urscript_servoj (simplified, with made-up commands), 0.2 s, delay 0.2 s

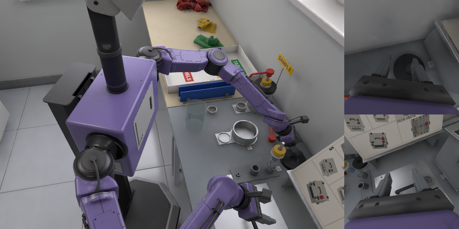R joints 80 59 88 123 14 70 51, 568 -161 178, 76 14 -63, 18 -98 0, 56. L joints 79 33 80 69 35 47 47, 738 210 66, 70 -1 -72, -2 -100 -1, 55. Torso joints 762. Base. Camera 346 -527 962, -15 66 -74, 97 23 0
right: servoj([1.3990, 1.0313, 1.5438, 2.1537, 0.2449, 1.2139, 0.8918])
right: rq_move(103)
left: servoj([1.3775, 0.5813, 1.3947, 1.2074, 0.6156, 0.8256, 0.8156])
left: rq_move(106)
set_torso([0.762])
set_base([0.000, 0.000, 0.0000])

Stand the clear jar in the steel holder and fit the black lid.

right: servoj([1.4096, 1.0210, 1.5460, 2.1192, 0.2742, 1.2181, 0.8772])
left: servoj([1.3439, 0.5761, 1.3954, 1.2003, 0.5375, 0.7937, 0.9021])
set_base([0.000, 0.000, -0.0005])
